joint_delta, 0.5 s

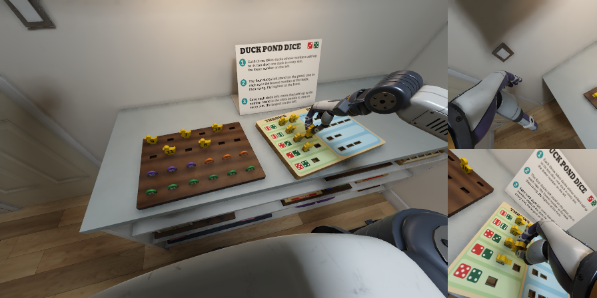R joints 85 101 -81 125 81 -59 22, 425 -426 913, 0 0 -100, 100 9 0, 8, tips 15 34 125, 24 57 126, 6 58 125, -10 43 56, -22 42 50. L joints 119 49 -75 67 82 -96 17, 607 381 1218, 0 0 -100, -100 0 0, 96, tips 15 12 123, 21 -106 124, 4 -106 125, -13 -107 122, -28 -104 102. Torso joints 580. Base. Head -15 51. Camera 123 -19 1285, 61 -16 -78, -25 -97 0

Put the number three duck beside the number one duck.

R477563431449543599362492t501509498i499495498m500496498r500500500l500500500 L500501500501500500500500 B500500500
